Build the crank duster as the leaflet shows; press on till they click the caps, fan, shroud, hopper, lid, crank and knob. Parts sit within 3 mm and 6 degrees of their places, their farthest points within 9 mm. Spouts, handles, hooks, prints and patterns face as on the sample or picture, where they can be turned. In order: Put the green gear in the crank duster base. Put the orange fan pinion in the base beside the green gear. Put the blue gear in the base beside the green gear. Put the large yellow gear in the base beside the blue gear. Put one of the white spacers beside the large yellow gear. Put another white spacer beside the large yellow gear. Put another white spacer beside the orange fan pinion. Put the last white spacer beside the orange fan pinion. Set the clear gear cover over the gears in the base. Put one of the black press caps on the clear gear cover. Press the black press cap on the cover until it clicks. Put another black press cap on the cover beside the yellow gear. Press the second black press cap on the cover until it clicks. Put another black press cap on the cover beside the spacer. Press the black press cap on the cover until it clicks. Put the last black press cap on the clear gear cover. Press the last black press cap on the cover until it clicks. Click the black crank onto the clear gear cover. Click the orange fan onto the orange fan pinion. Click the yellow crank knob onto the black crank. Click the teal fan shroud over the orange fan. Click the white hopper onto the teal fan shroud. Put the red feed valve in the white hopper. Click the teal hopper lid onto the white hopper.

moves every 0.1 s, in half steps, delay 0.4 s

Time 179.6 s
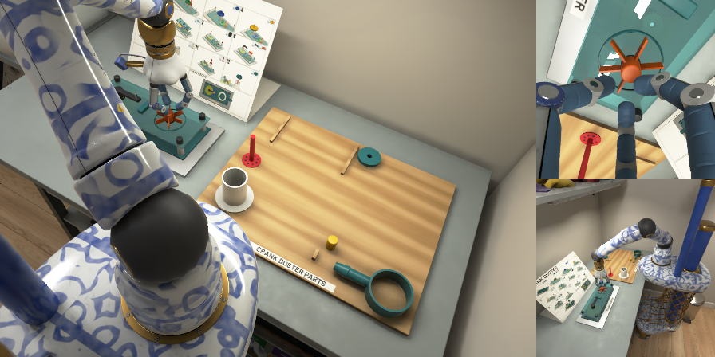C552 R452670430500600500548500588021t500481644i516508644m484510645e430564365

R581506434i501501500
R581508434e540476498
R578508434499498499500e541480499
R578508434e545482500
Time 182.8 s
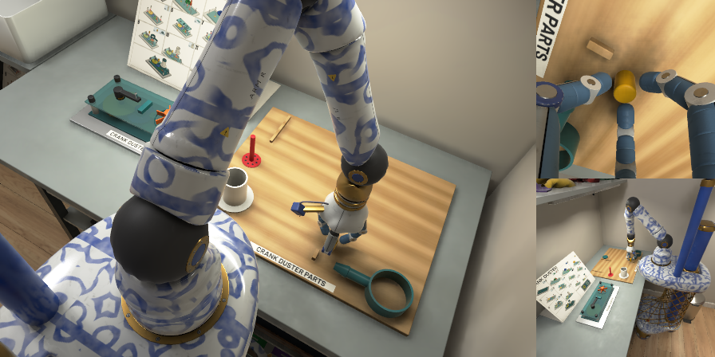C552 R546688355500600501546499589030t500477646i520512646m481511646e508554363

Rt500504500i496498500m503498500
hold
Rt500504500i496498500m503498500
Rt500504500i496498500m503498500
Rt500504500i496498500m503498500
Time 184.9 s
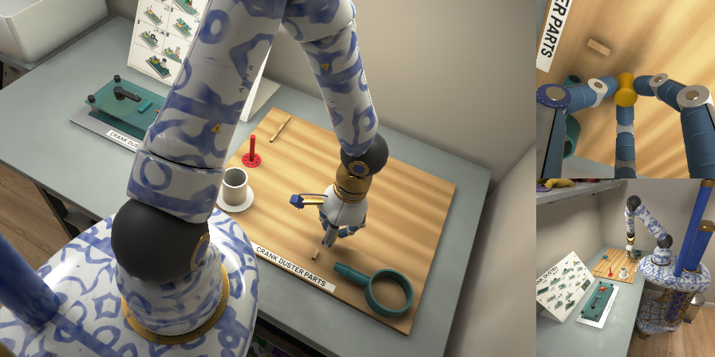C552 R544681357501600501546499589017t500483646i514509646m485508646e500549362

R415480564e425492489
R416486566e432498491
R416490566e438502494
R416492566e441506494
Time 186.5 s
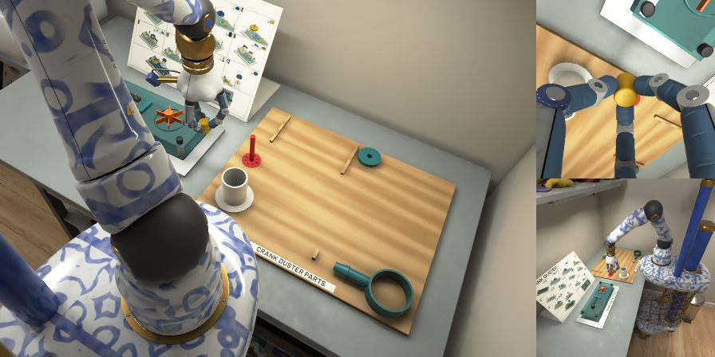C552 R471661411501600500546500589017t500483646i514509646m485508646e439549356

R416490566e476540521
R417492564e480544525
R424500560
R434510553
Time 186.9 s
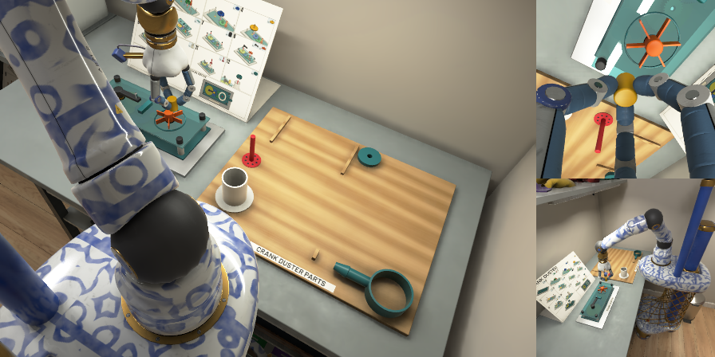C552 R451660426500600500546500589017t500483646i514508646m485508646e431556358

R460524534
R484536515
R500524506
hold
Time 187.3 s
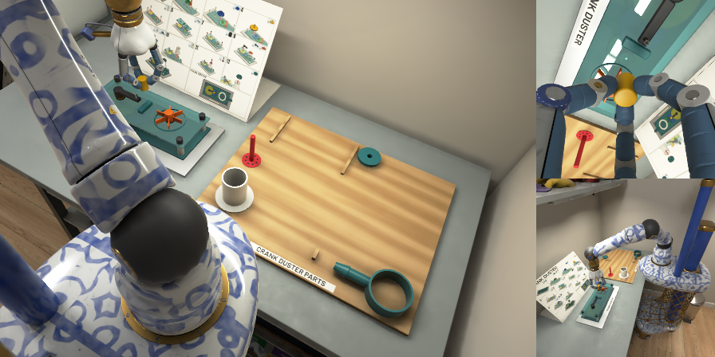C552 R433659439500600500546500589017t500483646i514508646m485508646e426567364

R501500499
hold
hold
R499504499
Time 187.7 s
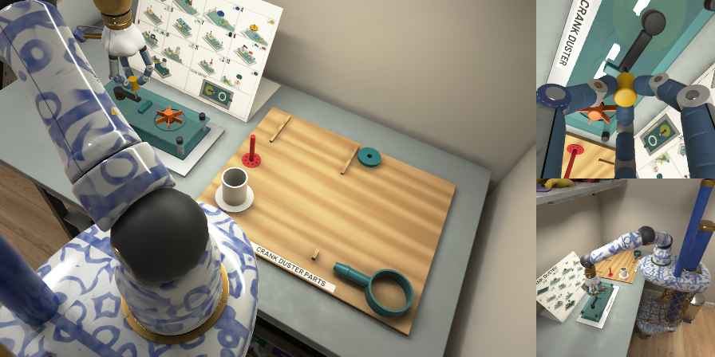C552 R427664444500600500546500589017t500483646i514508646m485508646e425573368

R499510496499500499500
R499512496
R500510500
R500510500
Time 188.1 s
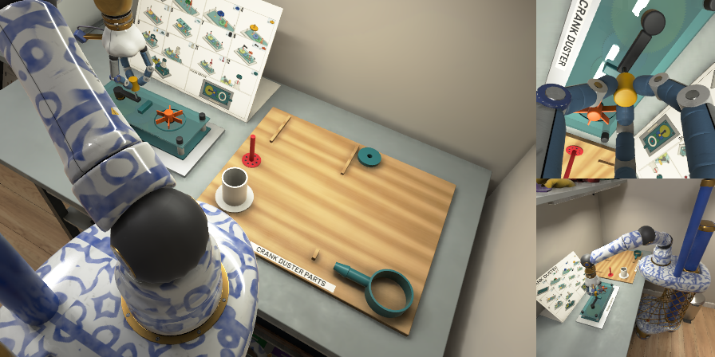C552 R427664444499600500546500589017t500483646i514508646m485508646e425573368

R500510500
R500510500
R501510501
hold
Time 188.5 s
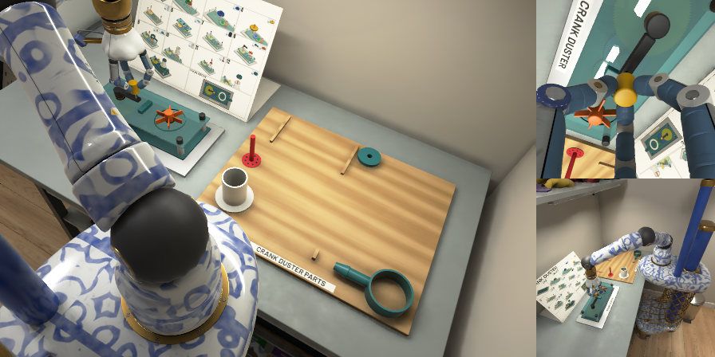C552 R427667443500600500546500589017t500483646i514508646m485508646e424574368

hold
hold
hold
R501506499t500508496i491494495m510495495
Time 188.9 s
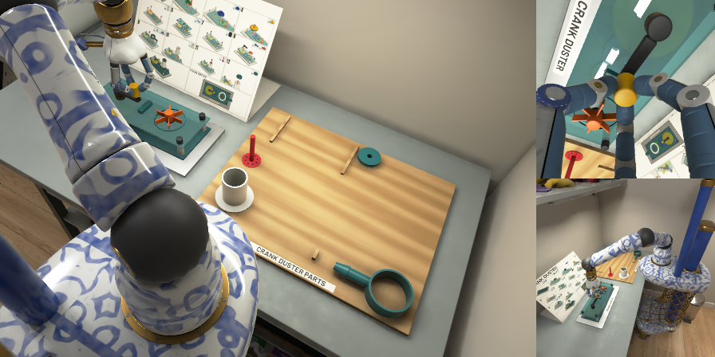C552 R427669444500600500546500589017t500483646i514508646m485508646e424575369

R501512499t500520489i477486484m525487484
R500510500t500532478i463478467m537479466
R500506500t500535473i459476458m540477458
R500508500
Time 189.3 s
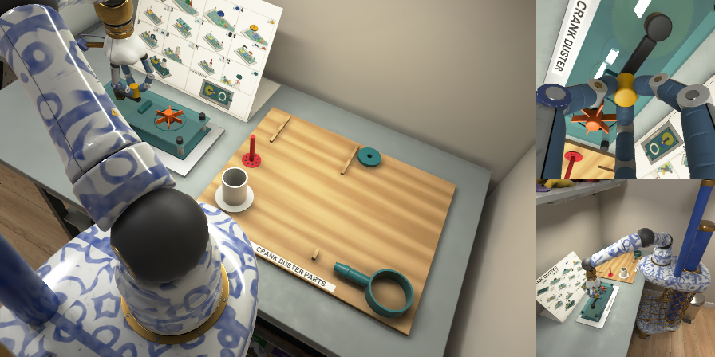C552 R427670444500600500546500589017t500483646i514508646m485508646e424575369

R500514500
R499520499t500534475m540476459
R497526500t500533475i460476459e491518503
R497530500
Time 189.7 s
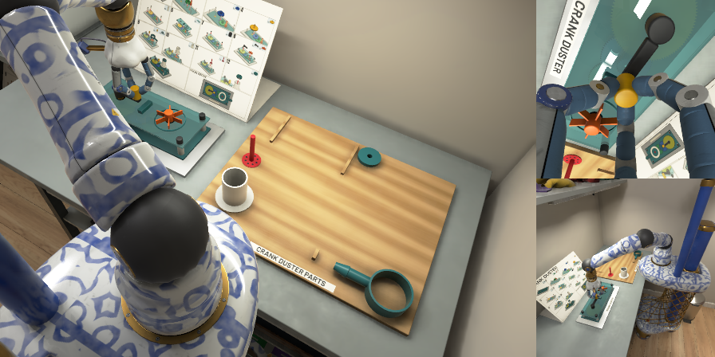C552 R427672444500600500546500589014t500485644i513508645m487508645e424576369

R496532501
hold
R497526503
R496516501
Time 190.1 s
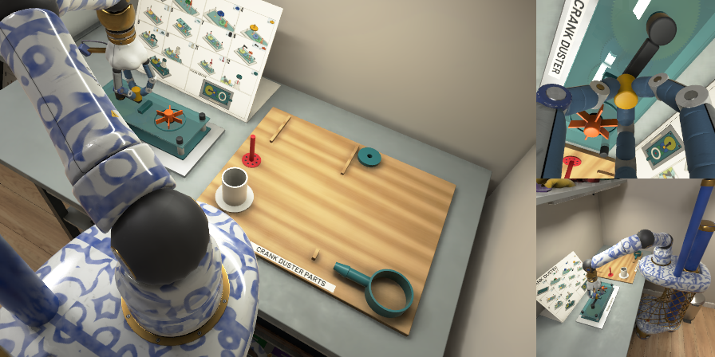C552 R427673443500600500546500589014t500486644i513508644m486508645e424577369

R496508501
R497506503
hold
R497508500
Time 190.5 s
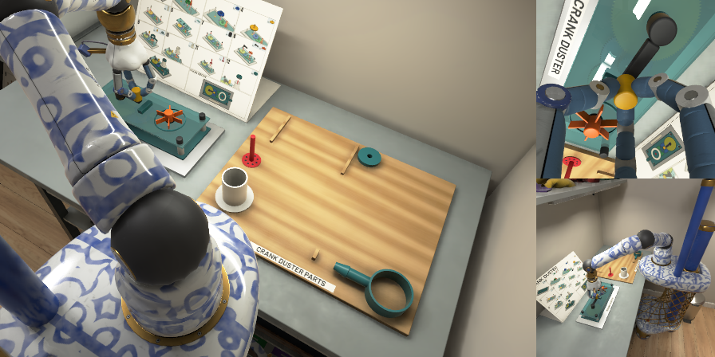C552 R427673443500600500546500589014t500486644i513507644m486508645e424578369

hold
hold
R499502501
R499496501
R499496501
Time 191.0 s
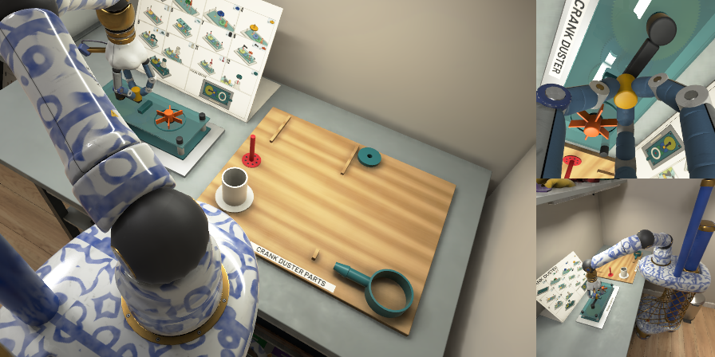C552 R427672443500600500546500589014t500486644i513507644m486508645e424577369

hold
R500498500
hold
hold
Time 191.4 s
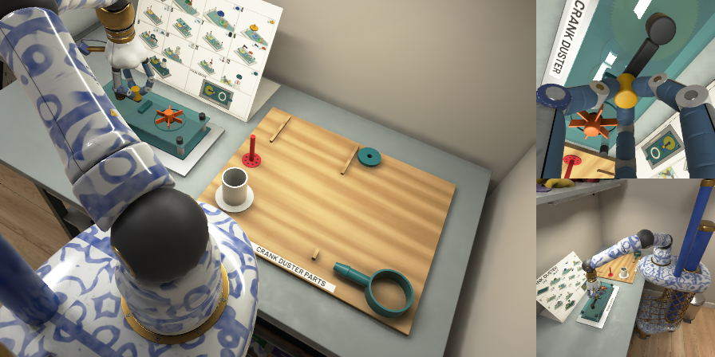C552 R427672444500600500546500589014t500486644i513507644m487508645e424577369

Ri459477458
Rt500519489i475486483m524486483
R500498500t500499500i499500500m501500500
R500496500i501500500m499500500
Rt500499500m499501500
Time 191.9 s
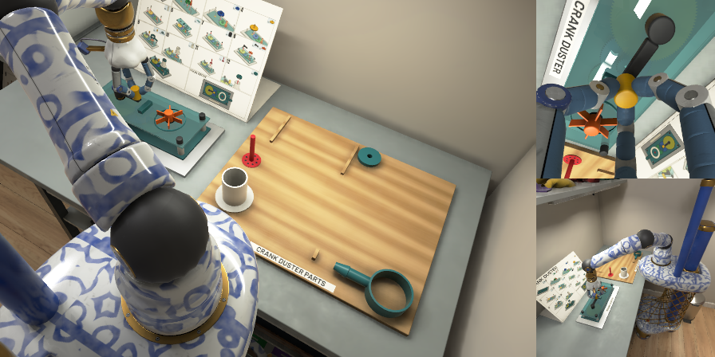C552 R427672444500600500546500589014t500486644i513507645m487508645e424577369

R501496499t500499499i501500499
R501494499t500498499i501501499m499501499
R504482496t500490501i509505500m491505500
R510464490t500483502i515509501m486508501
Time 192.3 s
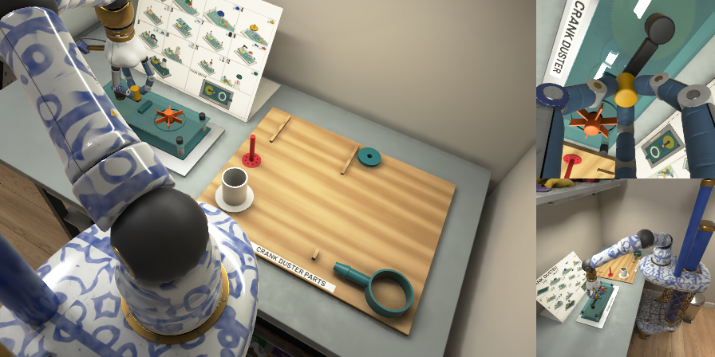C552 R427671444500600500546500589019t500483645i515509646m485509646e424577369

R529458475500502500500t500480502i517510501m483510501
R556466454500506500500t500480501i517510501m483510501
R573480440500508500500t500481500i516510500m483510500e510448468
R580494433499508499500t500482500i516510500m483509500e513454470
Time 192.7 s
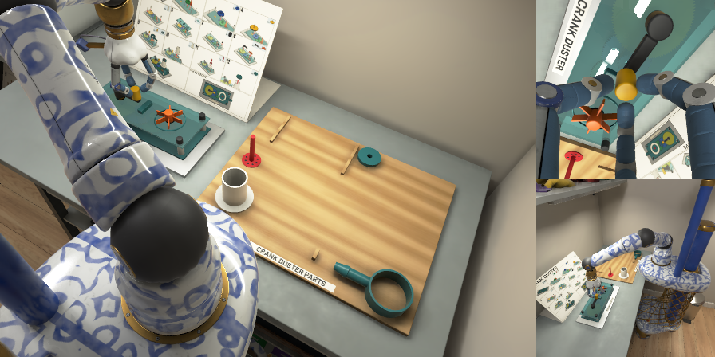C552 R428668443500600500546500589030t500476645i520511645m480512645e424575368

R583504430497510500500t500482500i517510500m483509500e519458476
R585508430497512500500t500487500i513507500m487507500e523462480
R585508430499514499500m492505500e526464483
R584508431499514499500e527468488
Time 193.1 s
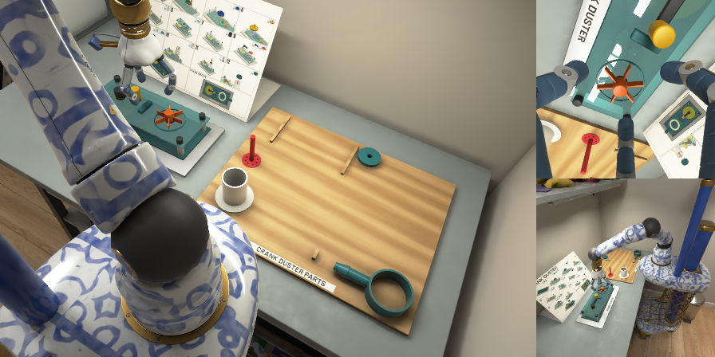C552 R440662433500600501550500587078t500451646i540523646m460524647e426564362

R585510430499514499500e531472492
R585510430499516499500e534474495
R583508430499516499500e537476498
R581508431499516499500e540480500
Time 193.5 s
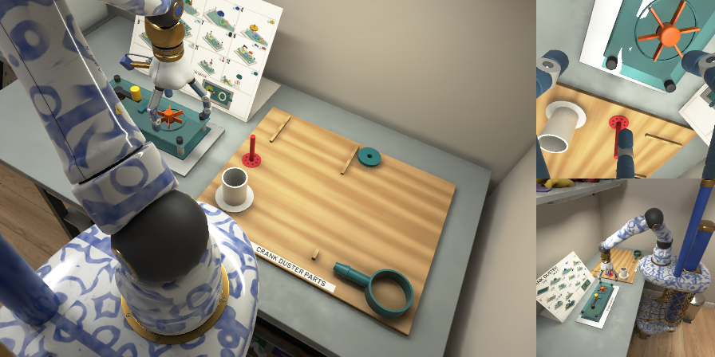C552 R459664418500600500557500582111t500436646i555532647m445532647e432555357

R584508431499516499500e542482503
R584508431499516499500e547486507
R584510431499516499500e549488510
R583510433500516500500e552492513
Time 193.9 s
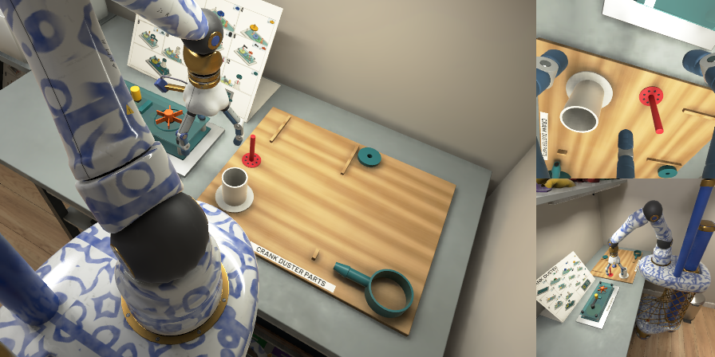C552 R478666402500600500567500575112t500436646i555532646m444532647e440548356

R583508433500516500500
R583508433499516499500
R584508431499518499500
R583508433499518499500e563504516
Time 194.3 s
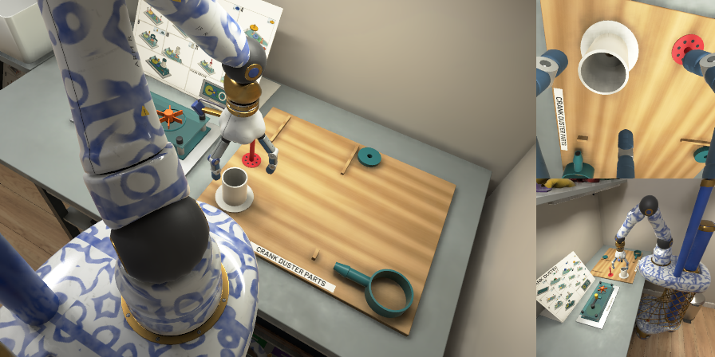C552 R497668388500600500575500566112t500436646i555532646m444532647e451544357

R581510431499516499500e565510518
R580510433499514499500e571512515
R584508431499514499500e575514511
R584508431499516499500e578518508
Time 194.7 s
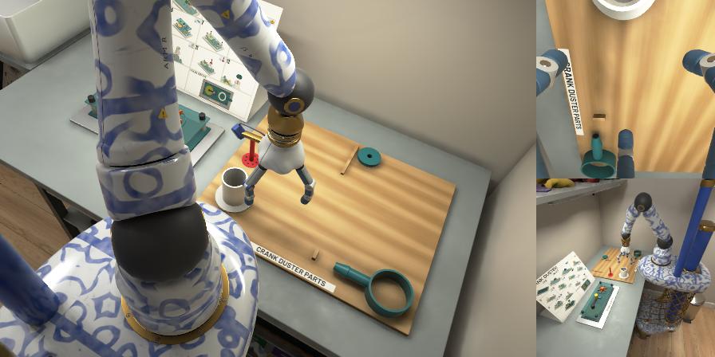C552 R516670373500600501583500555112t500436646i555532646m444532647e466543360

R583508433500514497500e578520505
R583508433501514499500e579524501
R583508433500512500500
R583508433499512499500
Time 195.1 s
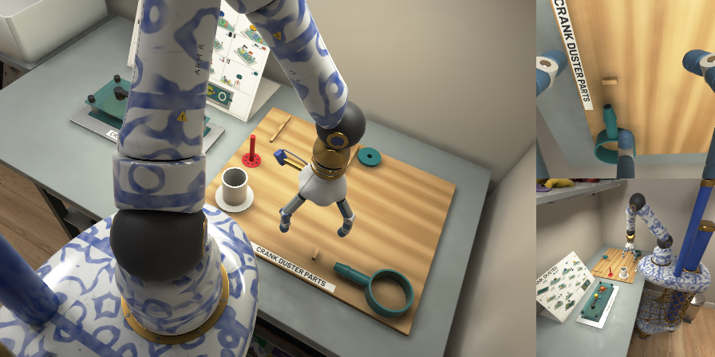C552 R535672357500600500589500545112t500436646i555532646m444532647e482545363

R583510433499512499500
R580512433499510499500e576536487
R567518445500506497500e567536488
R546526464
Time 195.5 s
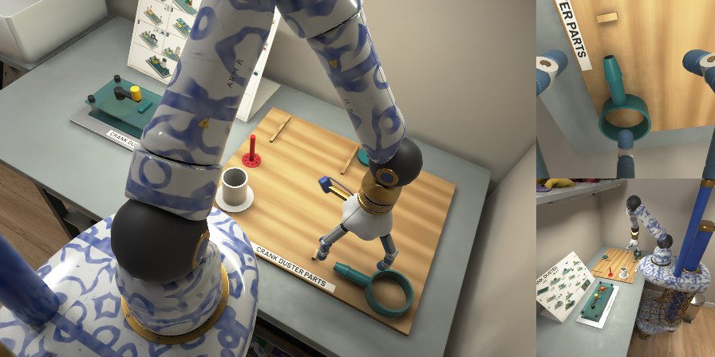C552 R554674342500600501593500536112t500436646i555532646m444532647e500551363

R524524479
hold
R501500499
hold
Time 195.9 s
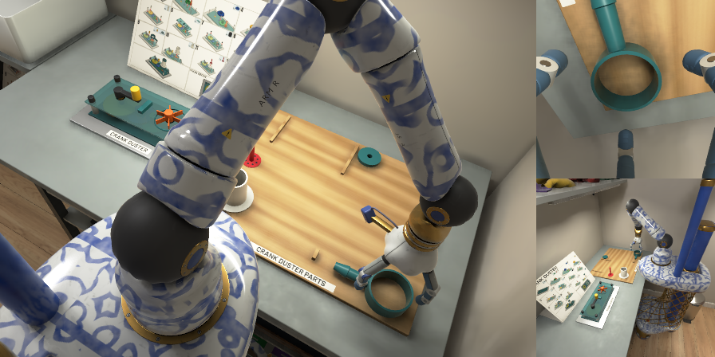C552 R570678330500600501595500530112t500436646i555532646m444532647e517558360

hold
R499510501500502500500t500508500i495497500m504498500
R497522503
R500528503t500506500m504498500
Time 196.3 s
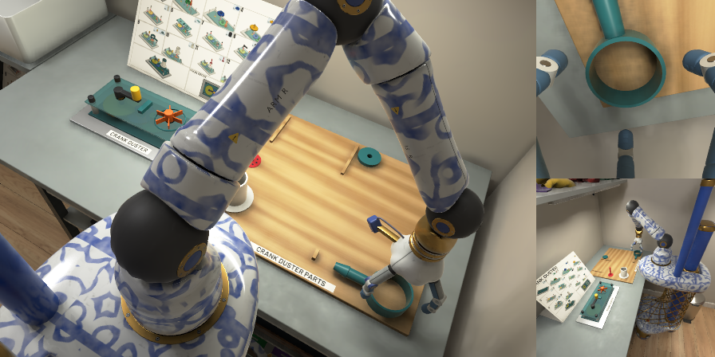C552 R572680328501600501595499530112t500436646i555532646m444532647e522561359

R500530500t500501500i495497500m504498500
R500526500i495497500m504498500
R500520500t500501500i495497500m504497500
R500514500t500502500i495497500m504497500
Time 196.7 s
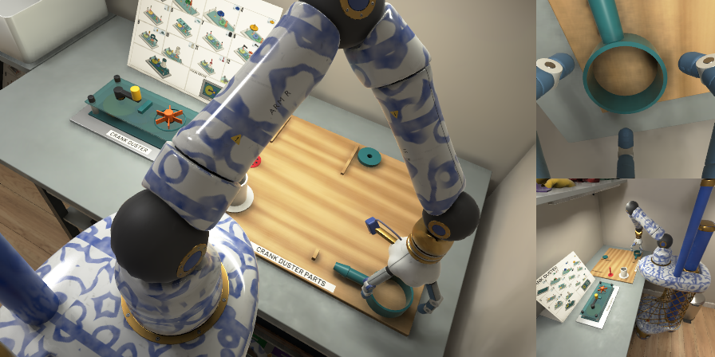C552 R572683328501600501596499529102t500442646i551530646m447531647e523562359

R500508500t500503500i495497500m504497500
Rt500503500i495497500m504498500
R500500500t500503500i495497500m504498500
Rt500503500i496498500m504498500
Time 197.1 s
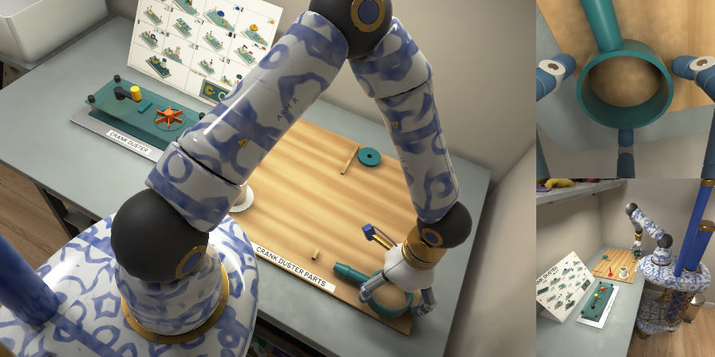C552 R572689328501600500596499529095t500443646i546527646m452528647e526566359

Rt500504500i499500500m504498500
Rt500501500i498499500m502499500
Rt500504500i493496499m506496499
Rt500508499i488493498m511493498
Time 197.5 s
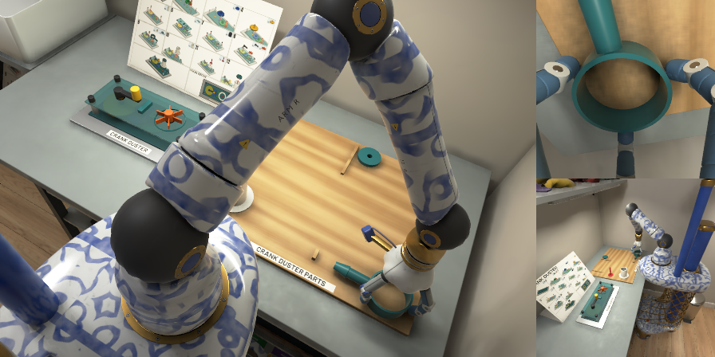C552 R572689328501600501596499529085t500447646i541524647m456525647e527566359

Rt500509499i488493498m512493498
hold
Rm511494499
hold
R500496500
R497482503
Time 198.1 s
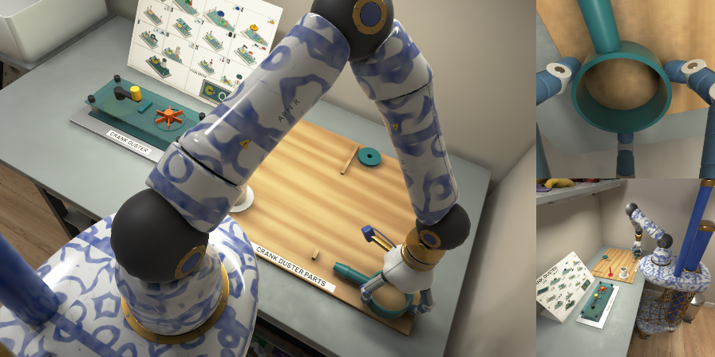C552 R572689328501600501596499529082t500448646i540523646m457525646e527566359

R493464507
R477444520499496501500e450464512
R460432534499488501500e428450515
R444438549500474500500e418444508
R432452559500462500500e414444501
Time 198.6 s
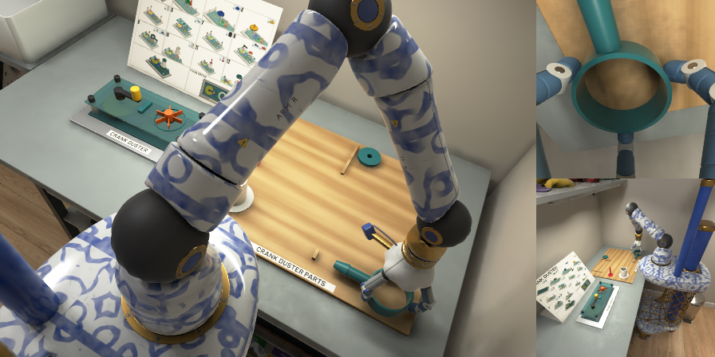C552 R572687329501600501596499529082t500448646i540523646m457525646e526565359

R426468564499454501500e417452498
R423476567499448501500e421458494
R422484569500444503500e427464488
R419488571501440501500e432468482
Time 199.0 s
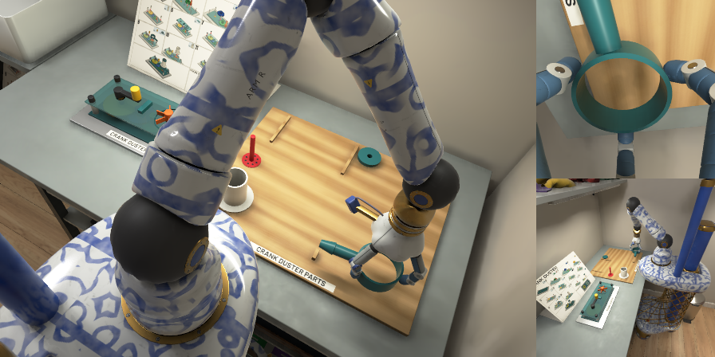C552 R562673337502600500590498543082t500448646i540523646m457525646e511554361

R422490569501438501500e439472481
R423490567500434503500
R426492564500434503500
R427492563500436500500
